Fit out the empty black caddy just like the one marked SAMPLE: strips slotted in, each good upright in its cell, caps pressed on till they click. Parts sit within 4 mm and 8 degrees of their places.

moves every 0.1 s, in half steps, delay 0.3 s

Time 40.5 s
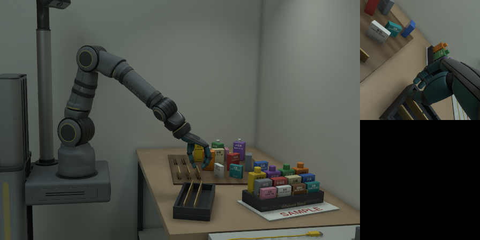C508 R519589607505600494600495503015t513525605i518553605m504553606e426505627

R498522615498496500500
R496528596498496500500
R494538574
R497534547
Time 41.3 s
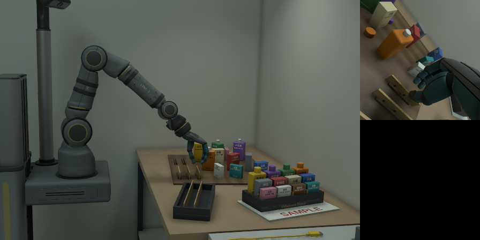C508 R520597641505600492600496507015t513525605i518553605m504553606e428505636

hold
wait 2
R499500496
hold
hold
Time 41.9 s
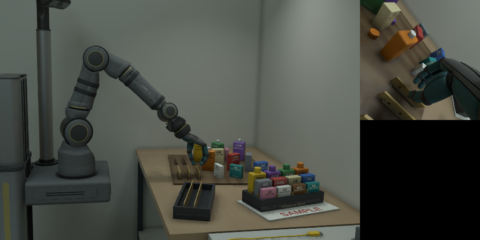C508 R519598641505600492600496507015t513525605i518553605m504553606e428505636

hold
R502510500
R502518500500498498500
R502524500
R502522500
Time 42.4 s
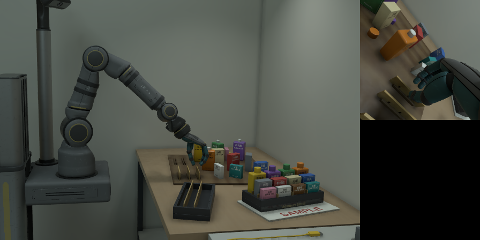C508 R519598641505600492600496507015t513525605i518553605m504553606e428505636

R502520500
R502518500
R500512500
hold
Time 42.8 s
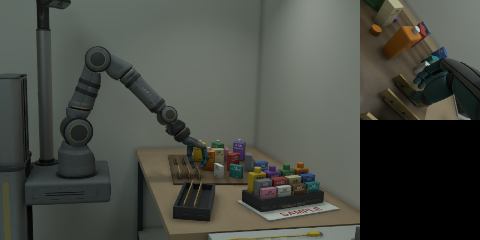C508 R519601641506599492600495508015t513525605i518553605m504553606e431506638

hold
R502500498
hold
hold
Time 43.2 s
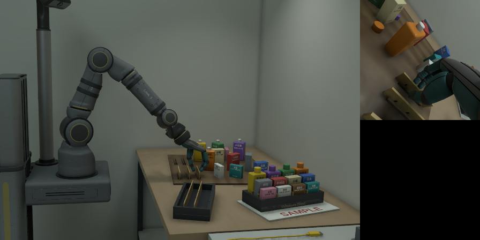C508 R519603641506599492600495508015t513525605i518553605m504553606e432506638

Rt500503500i499498500m500496500
Rt500505500i499496500m500494500
Rt500505500i500496500m500494500
Rt500505500i500495500m500494499
